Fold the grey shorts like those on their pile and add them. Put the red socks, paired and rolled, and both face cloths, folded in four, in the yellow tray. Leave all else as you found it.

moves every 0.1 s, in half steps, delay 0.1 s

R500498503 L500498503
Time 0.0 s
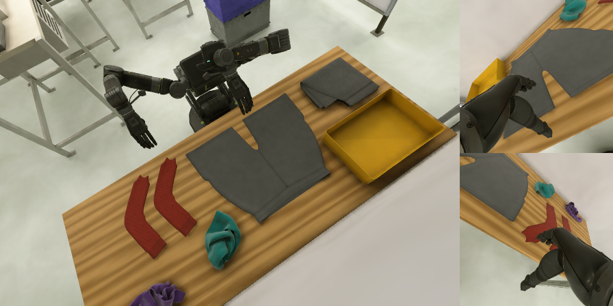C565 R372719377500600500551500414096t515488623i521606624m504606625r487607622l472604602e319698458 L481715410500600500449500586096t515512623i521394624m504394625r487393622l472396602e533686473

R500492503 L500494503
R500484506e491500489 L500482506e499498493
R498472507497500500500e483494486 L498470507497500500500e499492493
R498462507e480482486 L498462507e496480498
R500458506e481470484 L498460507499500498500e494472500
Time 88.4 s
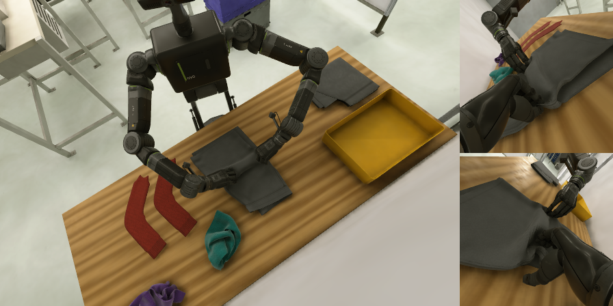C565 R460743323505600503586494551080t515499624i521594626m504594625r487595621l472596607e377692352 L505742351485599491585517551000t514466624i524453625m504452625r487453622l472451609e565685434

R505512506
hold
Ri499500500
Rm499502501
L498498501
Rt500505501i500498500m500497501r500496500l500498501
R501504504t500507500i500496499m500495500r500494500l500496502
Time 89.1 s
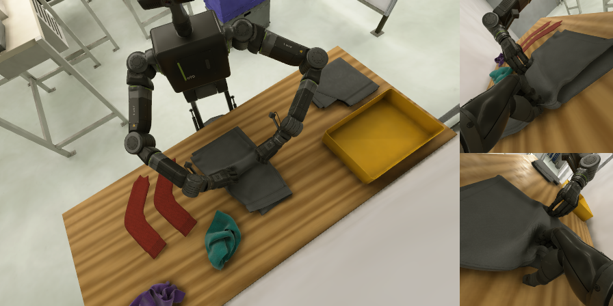C565 R461744323505600502586494551080t515499624i521594626m504593625r487594621l472595607e378693353 L505742351485599491585517551000t514466624i524453625m504452625r487453622l472451609e565685434

R502506506i500496500m500495500r500494500
R502506506i500495500m500495500r500494500l500496501
R502506506502500499500t500507500i500494500m500495500r500494500l500495501
R504506505t500507500m500495500r500494500l500493501
R504506505i500495500m500495500r500495500l500494500
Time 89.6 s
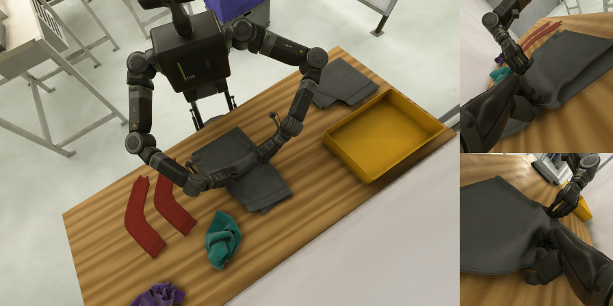C565 R462744324506600503586494551067t515504624i521585625m504586625r487584621l472586609e379693353 L505742351485599491585517551000t514466624i524453625m504452625r487453622l472451609e565685434

R504506507t500508500i500494500m500495500r500495500l500495500
R504506507502500499500t500508501m500495501r500495500l500496500
R502506506t500507501i500495500m500496501r500495500l500495500
R502506506502500499500t500507500i500495500m500495500r500495500l500495500
R502506506503500497500t500506500i500495500m500495500r500495500l500495500
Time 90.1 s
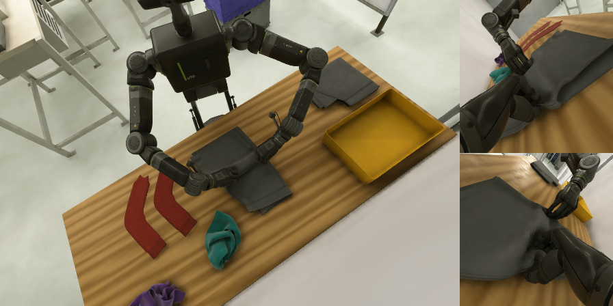C565 R464744325506600503585493551057t515507624i521579625m504580625r487577621l472578609e380693353 L505742351485599491585517551000t514466624i524453625m504452625r487453622l472451609e565685434

R502506506t500506500i500495500m500495500r500495500l500495500
R504506507t501507500i500495500m500495500r500495500l500495500
R505508506502500496500i500496500m500495500r500495500l500495500
R505508506i500496500m500495500r500495500l500495500
R504508507505500496500t500507500i500496500m500496500r500495500l500495500
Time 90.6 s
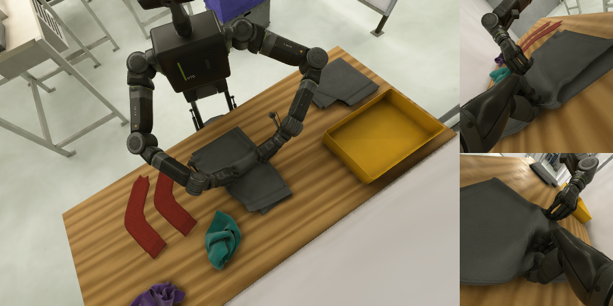C565 R465744326508600504585492551049t515508624i521572625m504572625r487570621l472571609e380694353 L505742351485599491585517551000t514466624i524453625m504452625r487453622l472451609e565685434

R504508507505500496500t500508500i500496500m500496500r500495500l500495500
R504508507503500495500i500496500m500496500r500495500l500495500
R505508509503500495500i500496500m500496500r500495500l501495500
R505510509505500493500t500509500i500496500m500496500r500495500l501495500
R506510508505500493500i500496500m500496500r500495500l500495500
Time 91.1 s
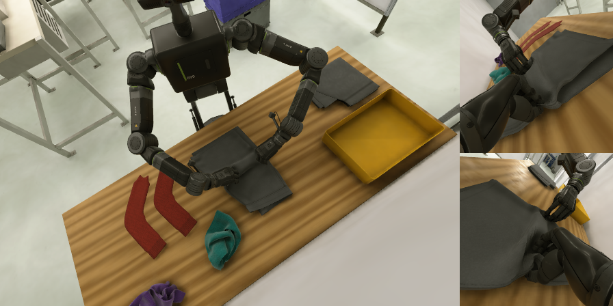C565 R466744327510599506585488551042t514509624i521565625m504566625r487562621l473563609e380695353 L505742351485599491585517551000t514466624i524453625m504452625r487453622l472451609e565685434

R505510509506500492500i500496500m500496500r500495500l500495500
R505512509507500489500t501510500i500496500m500496500r500495500l500495500
R504512507507500489500i500495500m500496500r500495500l500495500
R505514509506500492500t501511500i500495500m500496500r500495500l500495500
R508516509505498493500i500495500m500496500r500495500l500495500
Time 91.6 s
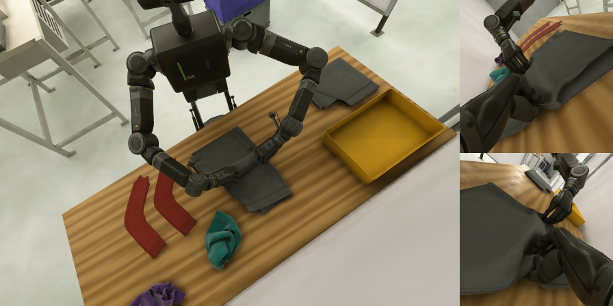C565 R467743327515598508585482550036t514509624i521559625m504560625r487555622l472555609e380696354 L505742351485599491585517551000t514466624i524453625m504452625r487453622l472451609e565685434

R509516511505498493500t501512500i500495500m500496500r500495500l500495500
R508518512i500495500m500496500r500494500l500495500
Rt500513500i500495500m500496500
Rt500513500i500495499m500496500
R504518507t500514500i500494499m500496500
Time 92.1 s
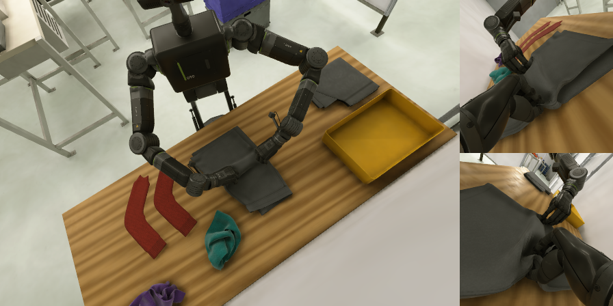C565 R468743328516598509584481550027t514511625i521551625m504554625r487548622l472549609e381697354 L505742351485599491585517551000t514466624i524453625m504452625r487453622l472451609e565685434

Rt501515500m500496500
Rt501516499m500496500
Rt501516499m500495500
Rt500515500
Rt500514500
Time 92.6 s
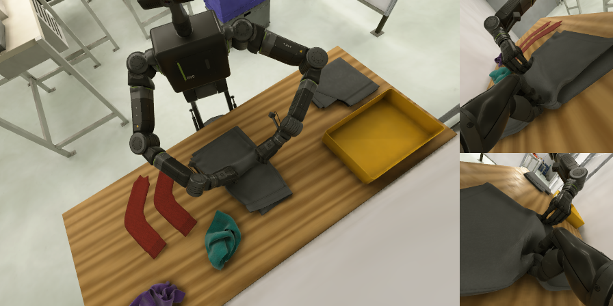C565 R469743328517598509584481550014t515520625i521548625m504549626r487547622l472548609e381697354 L505742351485599491585517551000t514466624i524453625m504452625r487453622l472451609e565685434

Rt501515498i500497499
Rt502526494i499491496m500494497
Rt503535490i499486494m501491496
Rt503531489i498487493m501491495
hold
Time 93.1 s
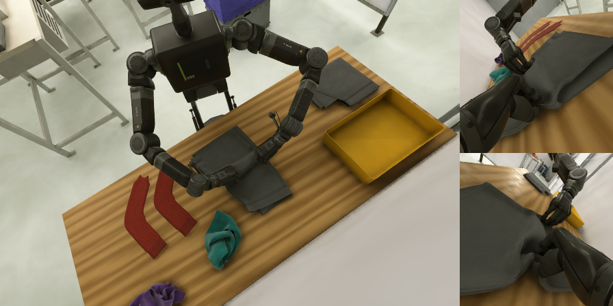C565 R469744328518598510584480550004t515528625i519546624m505548626r487547622l472548609e381697354 L505742351485599491585517551000t514466624i524453625m504452625r487453622l472451609e565685434

R497508505i500487494 L498494501498500501500
R497498505t503529490 L498486501
R497488505 L500482503498500504500
R497478505503500497500 L500478503
R497472503t503529490 L500478503497500503500
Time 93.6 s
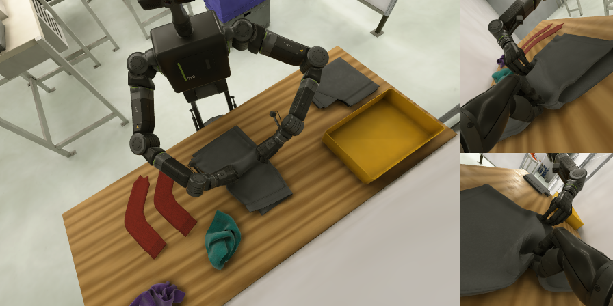C565 R469741329519598511584478550003t515529625i521546624m505548626r487548622l472548609e380697354 L506739351483598490584520550000t514466624i524453625m504452625r487453622l472451609e565685435

R497472503e495486494 L498478501497500503500e504488502
R497472503e494484492 L500478503
R497472500502500499500t503529489 L501478502500500503500
R497472500502500496500 L498478501498500504500
R497472500 L498480501498500504500
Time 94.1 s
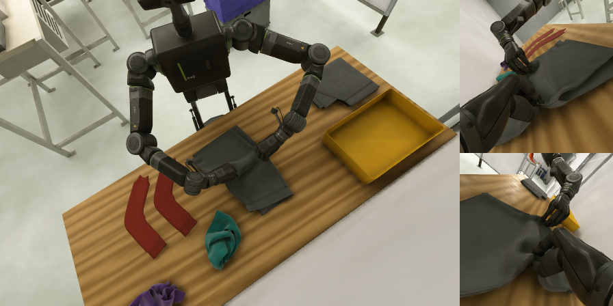C565 R469734329520597512583476550003t515529625i521546624m505548626r487548622l472548609e379694353 L506733351480597488584523550000t514466624i524453625m504452625r487453622l472451609e567682437

R497478503 L498482501
R497488503 L498490501498500501500
hold
hold
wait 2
R497478503502500499500 L498480504
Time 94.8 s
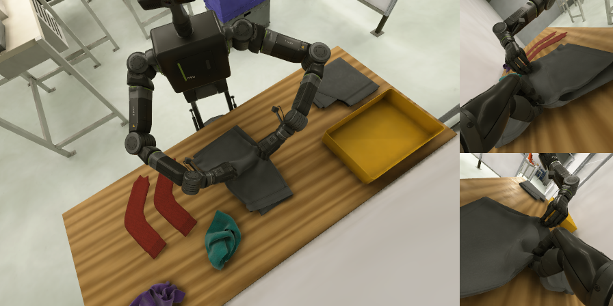C565 R469732329521597512583476550003t515529625i521546624m505548626r487548622l472548609e378693353 L506731351479597488583525550000t514466624i524453625m504452625r487453622l472451609e567682437

R495460504 L497460505498500501500
R495452504500500497500 L497450505
R497454505502500496500 L497454505498500501500
R495454504 L497454505498500504500
R494454502503500497500 L498454504
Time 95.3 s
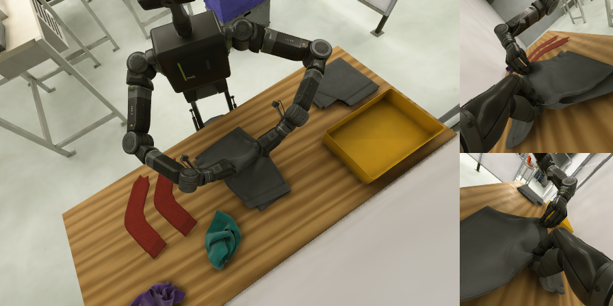C565 R468722330523596513583473550003t515529625i521546624m505548626r487548622l472548609e376690351 L505722352477596486583526549000t514466624i524453625m504452625r487453622l472451609e568679439

R495454504e495478494 L498454504500500503500
R497454505502500496500 L495454504500500503500
R495454504 L495454504497500503500
R495456504 L497454505
R495454504502500499500 L497454505498500501500e504480502
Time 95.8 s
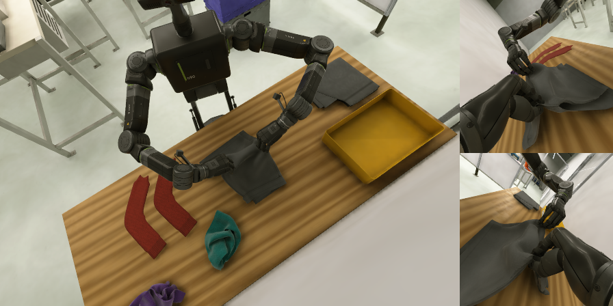C565 R468710330525596515582471549003t515529625i521546624m505548626r487548622l472548609e375685350 L505710352475596485582529549000t514466624i524453625m504452625r487453622l472451609e569675440

R495452504502500496500 L497454505500500503500
R494454505502500496500 L497454505498500504500
R494452505 L497452505
R495454504503500497500 L497454505498500501500
R495454504 L495454504498500501500
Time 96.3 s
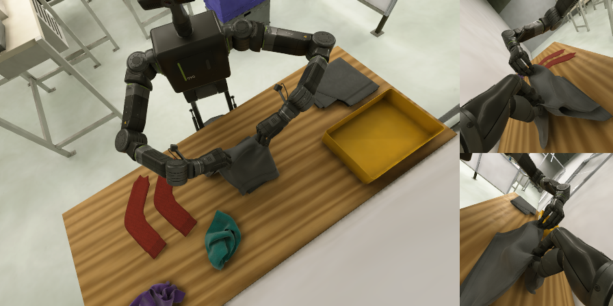C565 R467697331527595516581468549003t515529625i521546624m505548626r487548622l472548609e375681349 L505698354473595484581532549000t514465624i524453625m504452625r487453622l472451609e570671440

R495454504500500497500e498476494 L495454504498500504500
R495452504500500497500 L497452505
R495454504503500497500 L497454505498500501500
R497454505503500497500 L495454504497500503500
R494454505502500496500t503529489 L497454505e500482497
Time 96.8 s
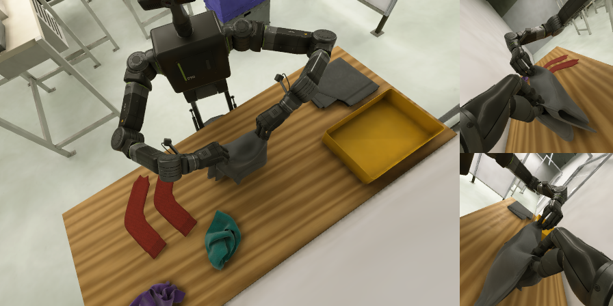C565 R467685332530594518580465548003t515529625i521546624m505548626r487548622l472548609e375676348 L504685354470594482580535548000t514465624i524453625m504452625r487453622l472451609e570669440

R494454505 L497452505498500501500
R494454505500500497500 L497452505498500501500
R495456504502500499500 L497458505498500504500
R497470503502500499500 L497472503
hold
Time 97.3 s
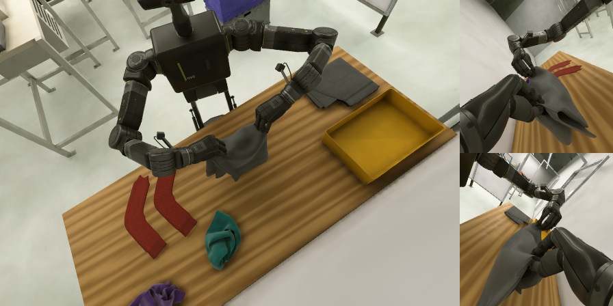C565 R466674333532593519580463548003t515529625i521546624m505548626r487548622l472548609e375671347 L504674355467593481579538548000t514465624i524453625m504452625r487453622l472451609e570665440

hold
hold
hold
hold
R494496502 L495496504
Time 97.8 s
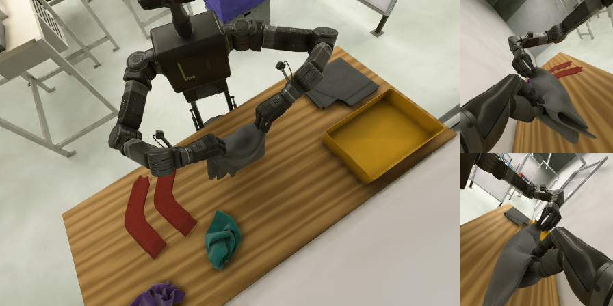C565 R466674333532593519580463548003t515529625i521546624m505548626r487548622l472548609e375671347 L504674355467593481579538548000t514465624i524453625m504452625r487453622l472451609e570665439

hold
hold
hold
hold
hold
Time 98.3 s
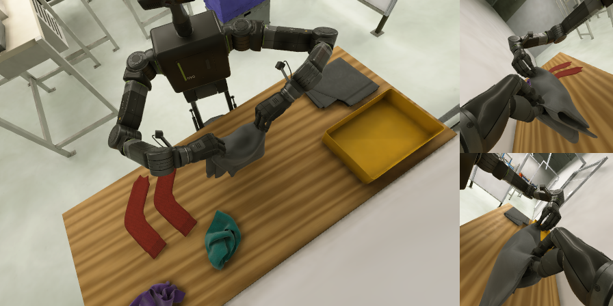C565 R466674333532593519580463548003t515529625i521546624m505548626r487548622l472548609e375671347 L504674355467593481579538548000t514465624i524453625m504452625r487453622l472451609e570665439

hold
hold
hold
hold
hold
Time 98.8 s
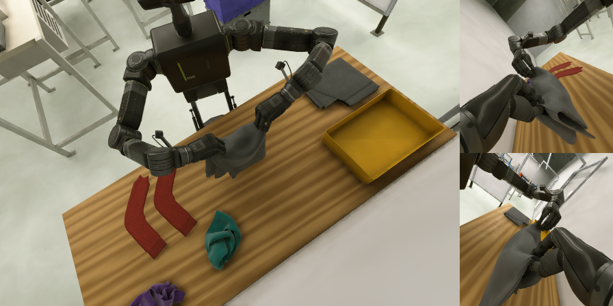C565 R466674333532593519580463548003t515529625i521546624m505548626r487548622l472548609e375671347 L504674355467593481579538548000t514465624i524453625m504452625r487453622l472451609e570665439

B499502501
B498507502
B495515504
B493523507
B490530510
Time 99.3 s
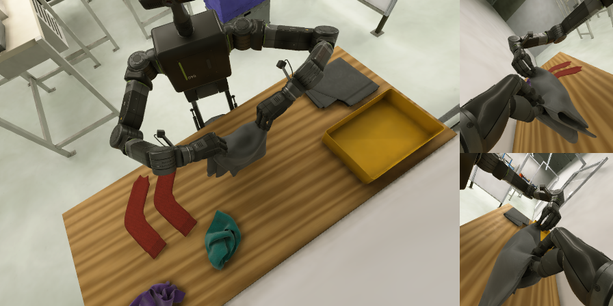C565 R470674335532593520579462548003t515529625i521546624m505548626r487548622l472548609e382671350 L507674358468593481579537548000t514465624i524453625m504452626r487453622l472451609e575665445

B488536512
B486542513
B484547515
B482551516
B481555518
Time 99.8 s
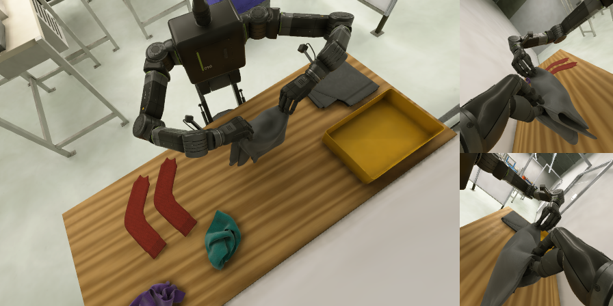C565 R499674353531593521576463553003t515529625i521546624m505548626r487548622l472548609e407671362 L535674378469593479576538553000t514465624i524453625m504452626r487453622l472451609e596665467

B480559519
B479561519
B479563519
B478564520
B479562520
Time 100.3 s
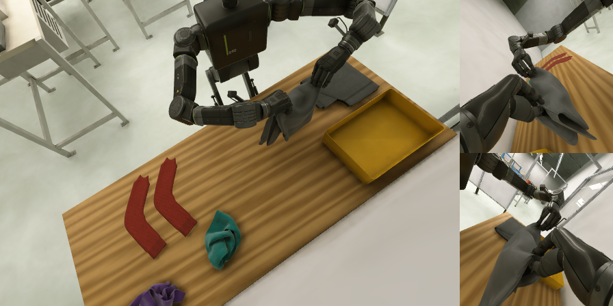C565 R531674377529593523573463558003t515529625i521546624m505548626r487548622l472548609e443671381 L566674404470593477572538558000t514465624i524453625m504452626r487453622l472451609e623665500

B479560520
R492498497 B480560519
B481557518
B482552517
B484547515
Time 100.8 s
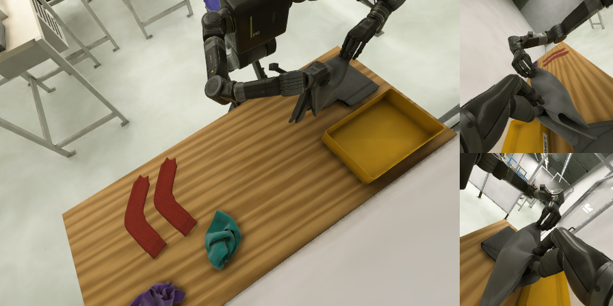C565 R568674407527593525568463564003t515529625i521546624m505548626r487548622l472548609e475671401 L600674437472592474568538563000t514465624i524453625m504452626r487453622l472451609e646665533

B486543513
B487537512
B489531510
B492523508
B495517505
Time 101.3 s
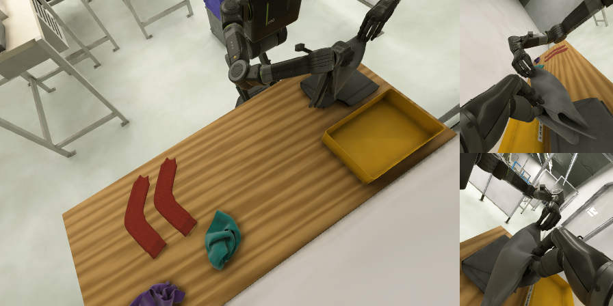C565 R584674423526593526565463566003t515529625i521546624m505548626r487548622l472548609e493671415 L615674455473592473565538566000t514465624i524453625m504452626r487453622l472451609e659665553

B498509503
hold
hold
hold
hold
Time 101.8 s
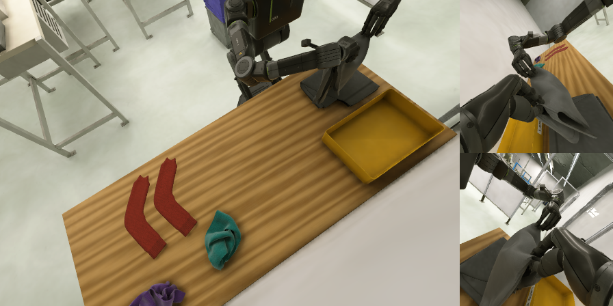C565 R587674425526593527565462566003t515529625i521546624m505548626r487548622l472548609e496671416 L618674457474593473565538566000t514465624i524453625m504452626r487453622l472451609e661665555

hold
hold
hold
hold
hold
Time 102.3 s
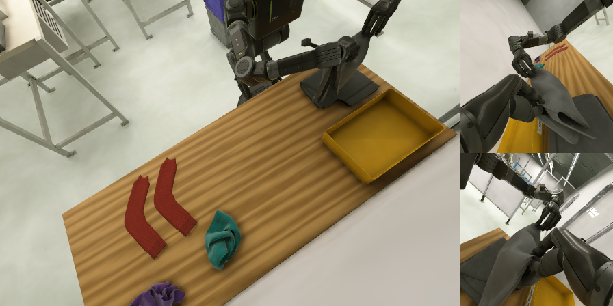C565 R588674426526593527565463567003t515529625i521546624m505548626r487548622l472548609e496671416 L618674457473593473565538566000t514465624i524453625m504452626r487453622l472451609e661665556

hold
hold
hold
hold
hold
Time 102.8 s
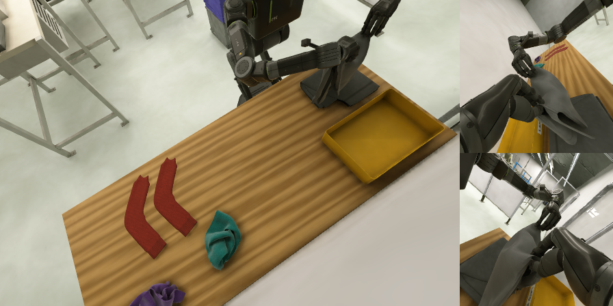C565 R588674426526593527565463567003t515529625i521546624m505548626r487548622l472548609e496671416 L618674457473593473565538566000t514465624i524453625m504452626r487453622l472451609e661665556

hold
hold
hold
hold
hold
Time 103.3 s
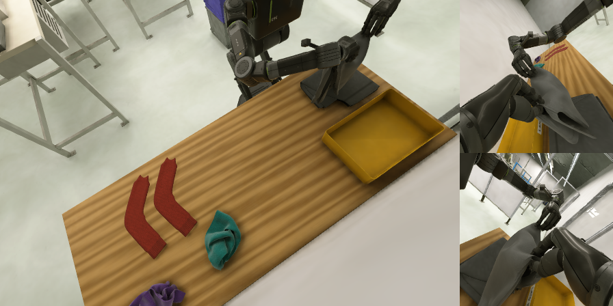C565 R587674426526593527565463567003t515529625i521546624m505548626r487548622l472548609e496671416 L618674457473593473565538566000t514465624i524453625m504452626r487453622l472451609e661665556

hold
hold
hold
hold
hold
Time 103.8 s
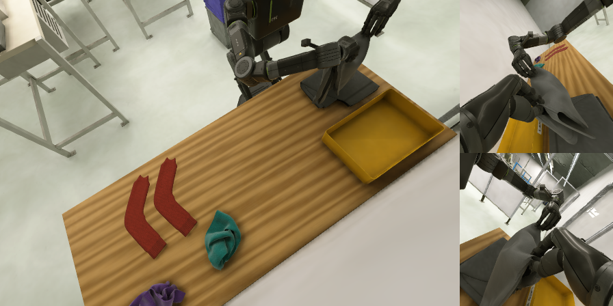C565 R587674426526593527565463567003t515529625i521546624m505548626r487548622l472548609e496671416 L618674457473593473565538566000t514465624i524453625m504452626r487453622l472451609e661665556

hold
hold
hold
hold
hold
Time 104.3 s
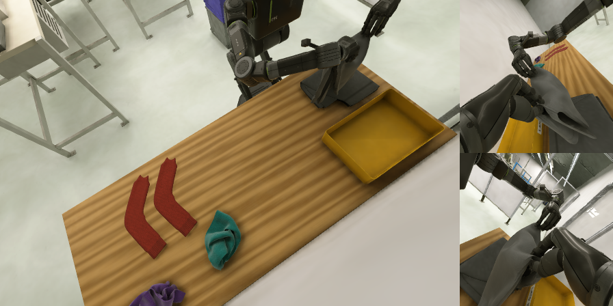C565 R587674426526593527565463567003t515529625i521546624m505548626r487548622l472548609e496671416 L618674457473593473565538566000t514465624i524453625m504452626r487453622l472451609e661665556

hold
hold
hold
hold
hold
R506498495499502498500 L509498495499502498500
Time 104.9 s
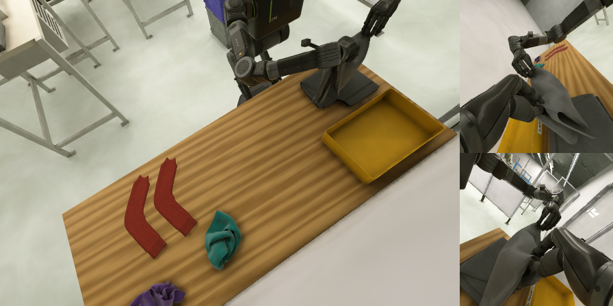C565 R588674426526593527565463566003t515529625i521546624m505548626r487548622l472548609e496671416 L618674457474593473565538566000t514465624i524453625m504452626r487453622l472451609e661665556

R515498490497506497500 L519498489497504497500
R519498489495506497500 L524498485497506497500
R519496489495506497500 L524498485496506495500
R519496489496506495500 L522496486496506495500
R518498490496506495500 L522496486496506495500
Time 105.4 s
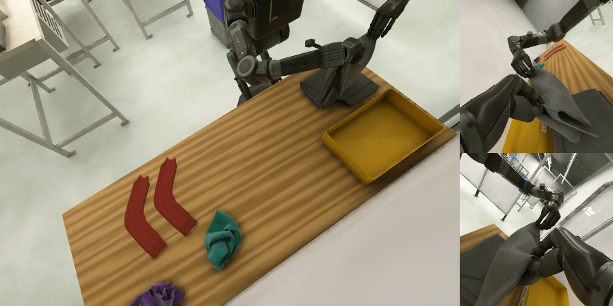C565 R594674422530593522567463564003t515529625i521546624m505548626r487548622l472548609e499670417 L626674453475592471569538561000t514465624i524453625m504452626r487453622l472451609e660666551

R518498490495508497500 L522498486496506495500
R518496490495508497500 L521498485495506497500
R518496490496506495500 L521496485496506498500
R518498490496506495500 L522496486497506497500
R517498489496508495500 L522498486496506495500
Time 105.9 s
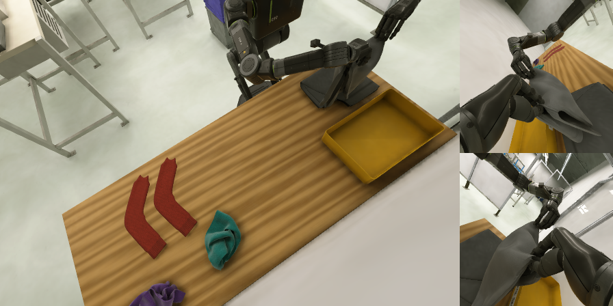C565 R600674419535592516570463561003t515529625i521546624m505548626r487548622l472548609e502670417 L633674449475592470574538556000t514465624i524453625m504452626r487453622l472451609e660667546

R518498487495508497500 L522498486496506495500
R518498490495506497500 L521498485496506495500
R519498492496506495500 L524496485496506495500
R521498490496508495500 L522498486496506495500
R518498490495508497500 L522498486496506495500e496492477
